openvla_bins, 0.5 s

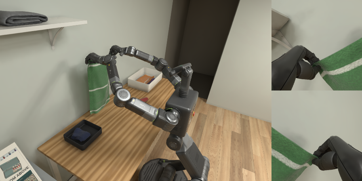R -233 -331 1455, -65 40 64, -58 -81 -8, 0, tips 14 39 125, 21 50 126, 2 48 125, -13 47 122, -27 49 110. L -363 -220 1251, -65 41 64, 58 81 7, 0, tips 17 -47 122, 22 -56 126, 5 -54 125, -13 -49 122, -27 -51 110. Base. Camera 1052, 5 -86 -50

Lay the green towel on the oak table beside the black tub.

125 146 139 128 128 128 0 128 128 128 128 128 128 128 128 128 128 128 128 128 128 128 126 146 140 129 128 129 0 128 128 128 128 128 128 128 128 128 128 128 128 128 128 128 128 128 128
